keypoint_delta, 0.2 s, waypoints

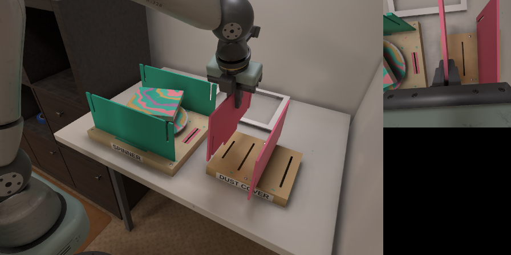R 109 322 528, 17 94 30, 86 0 -51, 5. Base. Camera 507, 0 61 80, 100 0 0

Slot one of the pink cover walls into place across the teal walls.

R494454504504500498496500503 B500500500
